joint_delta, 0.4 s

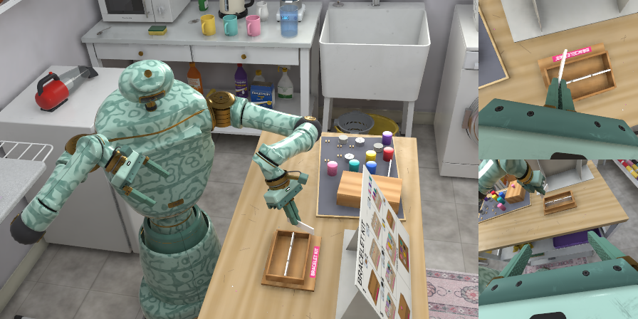R joints 91 45 -38 143 -125 101 10, 398 -97 1101, 46 64 -62, 80 -60 -3, 110. L joints 93 46 -67 108 -164 129 31, 577 247 961, 39 18 -90, 41 -91 0, 3. Torso joints 215. Base. Camera 1510 -267 2013, -74 28 -61, 42 91 -8

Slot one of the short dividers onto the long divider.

R503499502499503501500500 L598355376340511516668497 T498 B500500500
